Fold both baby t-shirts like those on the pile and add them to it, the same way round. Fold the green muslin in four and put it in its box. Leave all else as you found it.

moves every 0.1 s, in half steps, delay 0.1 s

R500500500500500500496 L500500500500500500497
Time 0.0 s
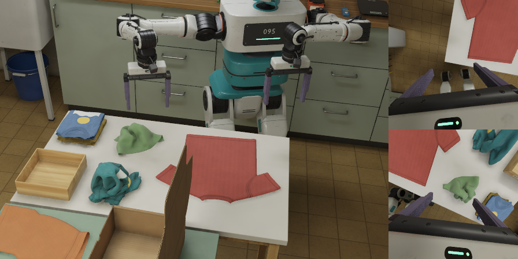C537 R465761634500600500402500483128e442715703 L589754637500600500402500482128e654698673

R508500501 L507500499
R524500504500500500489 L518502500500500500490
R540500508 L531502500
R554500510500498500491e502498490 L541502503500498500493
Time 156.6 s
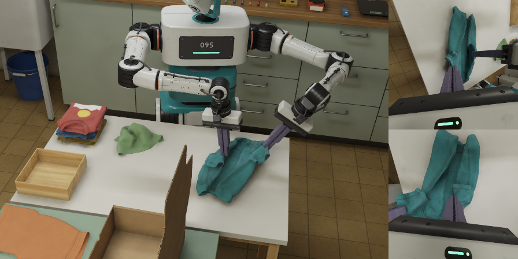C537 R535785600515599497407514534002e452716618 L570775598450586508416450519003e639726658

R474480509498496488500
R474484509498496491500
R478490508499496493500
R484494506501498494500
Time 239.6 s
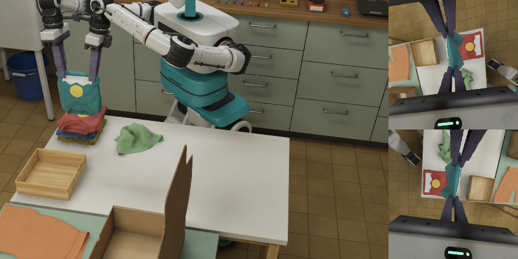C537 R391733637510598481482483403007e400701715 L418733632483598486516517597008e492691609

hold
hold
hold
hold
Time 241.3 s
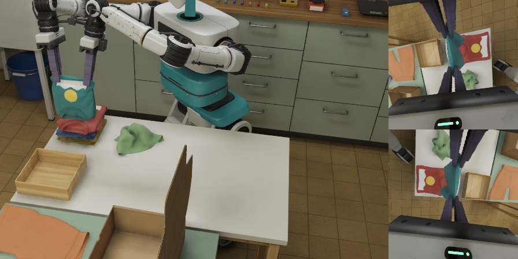C537 R387736633509596474482476405007e399703716 L413736628483596479515524596008e490692611

R490524482486500501500 L490524482487500503500
R494526484484502503500 L495528481484500503500
R497530484484502503500 L498530481484500503500
R499530486483502501500 L499530486484498503500
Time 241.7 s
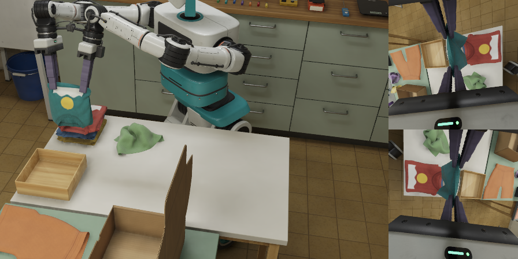C537 R384741628508593464482466408007e396709719 L411741624481593468514534593008e489694611

R498528491483502501500 L499528493484498503500
R501524507488500502500 L502524509488500502500
R504520520493500501500 L504520520493500501500
R504518527494500499500 L503520526496500501500e490498513
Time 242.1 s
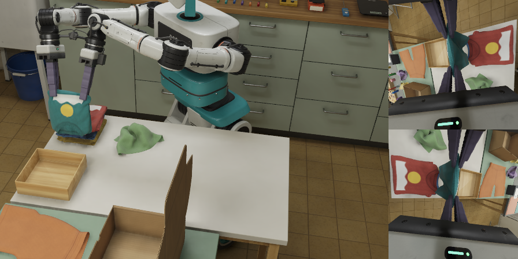C537 R384747627506589454482456412007e393716727 L410747623479589459512544589008e488695611

R504518530494500499500e487512544 L504518530496500501500
R503518529496500501500 L504516530496500501500
R504516527496500501500 L504516527496500501500
R504518527497500500500 L504518527497500500500
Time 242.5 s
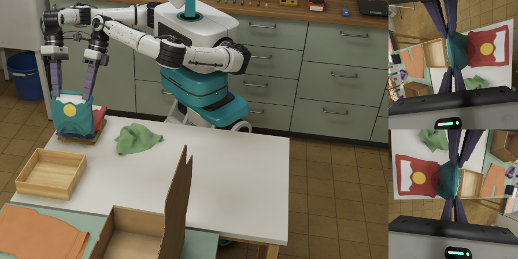C537 R385751633505587451482452414007e390720736 L411751629478587455511548587008e486695614

R504520527497500500500 L504520527496500498500
R504520527497500500500 L506520526
R505520525497500500500 L506520526497500500500
R503518523 L503518523
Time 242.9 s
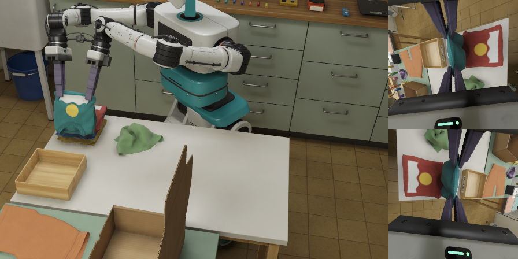C537 R386756639505586449482450415007e389723745 L412756635479586453511550586008e483697617

R502518522 L502518522498498501500
R503514516497500500500 L501514517
R502510512 L502510512
R501506507 L502506506
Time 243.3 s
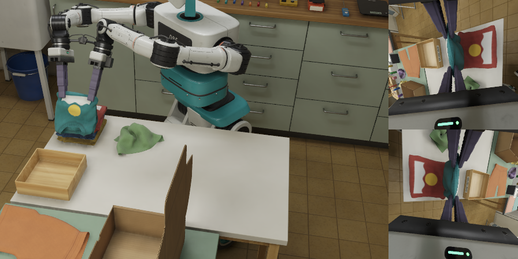C537 R387759644505585447482449416007e389726750 L413759639479585452510551585008e481698619

hold
hold
hold
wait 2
R501502504 L501504504497500500500
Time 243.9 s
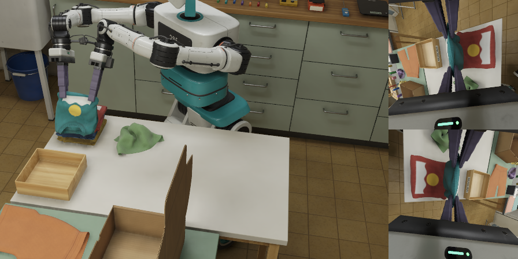C537 R387760645505585447482449416007e389726752 L413760640479585452510551586008e481699619

R502506509 L502506509
R502510512 L501510514
R501514514 L501514514
R502516519498500501500 L503516516498502501500
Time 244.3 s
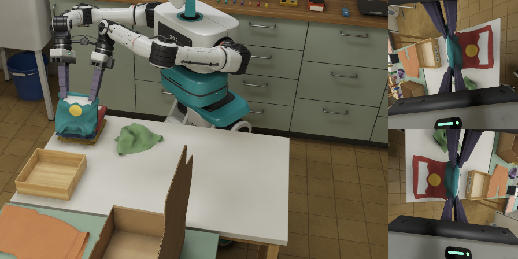C537 R388762647505585447482449416007e389727753 L414762642479585451510552585008e480699621

R502518519 L504518520
R502518519 L504518520497500500500
R502518519499500498500 L502518519
R504518520 L502518519
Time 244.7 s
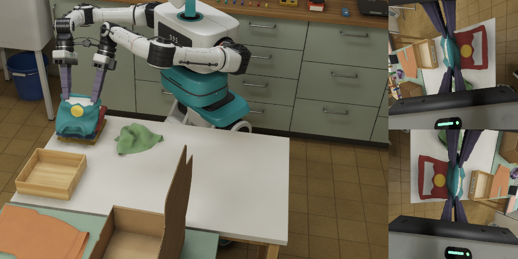C537 R388766651504584447483448416007e390729758 L414766646478584450511553584008e478701623

R504518520 L504518520
R502518519 L502518519
R502518519 L502518519
R502518519 L502520519
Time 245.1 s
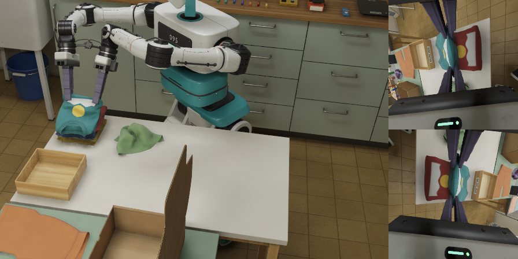C537 R389770655505584446482448417007e391731764 L415770651478584450511553584008e476703626

R504520517 L504520517
R503522516 L503520516
R501522514 L503520516
R501520514 L501520514e493504514
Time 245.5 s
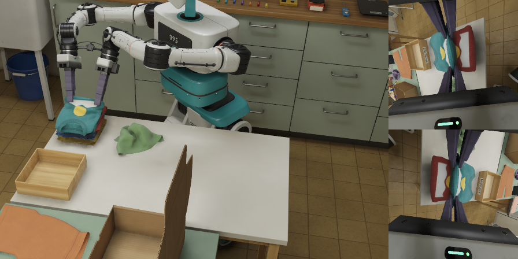C537 R390774659505584446482448417007e392732768 L416774655478584450511553584008e474705628

R502518512 L502520512
R502516509 L502516509
R501514507 L502512506
L500506503
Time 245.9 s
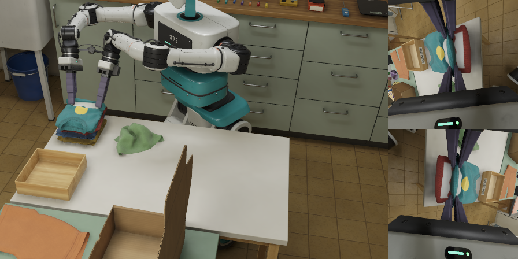C537 R390778661505584446482448417007e393733771 L416778657478584450511553584008e473707630

hold
hold
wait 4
R501500504504500499503 L500500503504500499505
R501498507510500500516 L502500506512500498515
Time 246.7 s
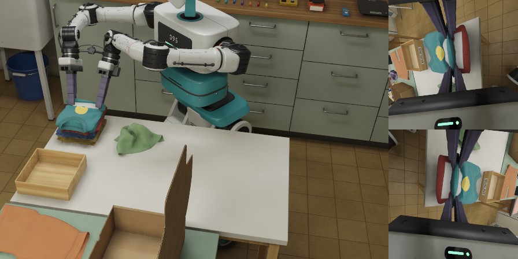C537 R390778661505584446482448417007e393733772 L416779657478584450511553584008e473707630

R502498509517500499500 L502500509519502498500
R503500513523500497519 L503500513523502497523
R503502516527498496500 L503500516527502496500
R501502517530498496500 L502500519530502496500
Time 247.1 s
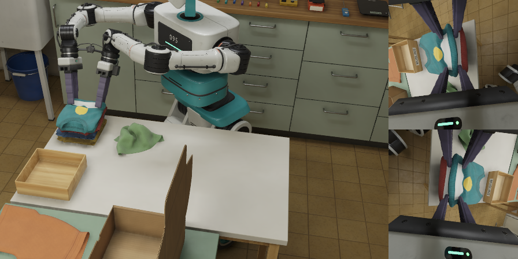C537 R391778663506590457482458411031e391732766 L417778659480590461512542590031e475708625

R504500520530498496500e492480452 L504500520530502496500
R506498526529498497500e494478458 L505500525529502494500
R504496530526498497500e496482467 L504498530527502496500
R503498532526498497500 L504496530525502495500
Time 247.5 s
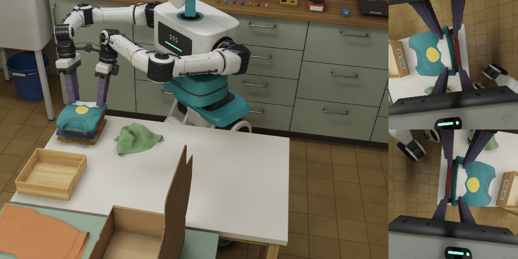C537 R391778668510597478482480404031e390728757 L417778664483597483515520597031e478712618

R504496530522498498500 L504496530520502496500
R504494527516500497500 L504494527516500497500
R502492522512500498500 L504492520512500498500
R502490512509500498500 L502490512507500499500
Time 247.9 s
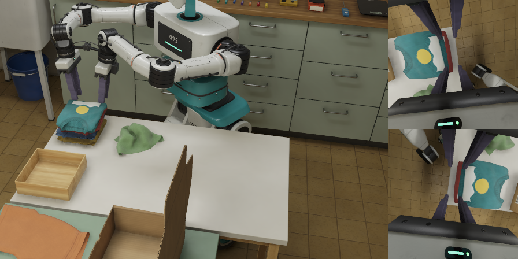C537 R392777675513599493483496402031e389726752 L419777670486599498516504599031e479715616

R501488504 L502488506
R501484502 L501484504
R501480502 L500480503
R501478502 L500478500
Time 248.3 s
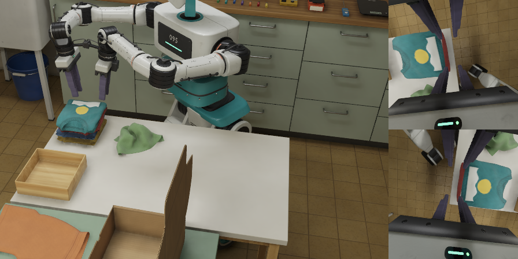C537 R393775676513599497483500401031e389724751 L419775672486599502516500599031e479715616

R501476502 L500476500
R500476500 L498476501
R500480500 L500480500
R500486500 L500484500
